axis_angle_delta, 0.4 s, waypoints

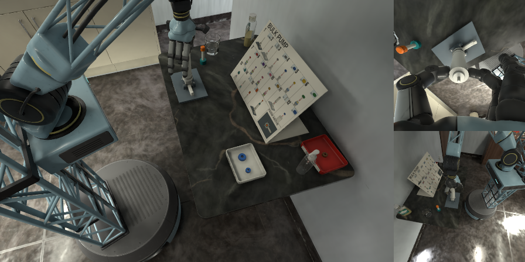R 570 148 922, 0 -1 -100, -78 -63 1, 33, tips 0 -30 157, 30 95 176, 0 26 160, -30 98 175. Camera 202 -561 1551, 27 48 -83, 84 -54 -4

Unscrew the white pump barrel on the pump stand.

position: 0.1 -0.3 0.0; rotation: 0.00 0.00 1.00 9.5; gripper: 3.4; thumb: 0.0 0.0 0.0; middle: 0.0 0.0 0.1; ring: 0.0 0.0 0.0
